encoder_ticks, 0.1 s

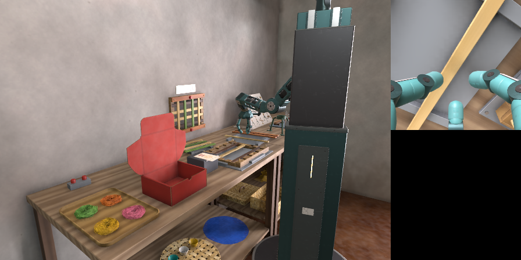R joints -59 35 66 -37 -87 -112, 399 407 76, 0 0 -100, -98 21 1, 35, tips 0 -25 153, 22 13 153, -22 13 153. Torso joints 713. Base. Camera -1279 55 492, 89 39 -23, 39 -92 -3
1374,2449,2803,1624,1054,779,35,0,-25,153,22,13,153,-22,13,153,713,0,0,2048

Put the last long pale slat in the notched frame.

1372,2453,2786,1616,1059,791,35,0,-25,153,22,12,153,-22,13,153,713,0,0,2048
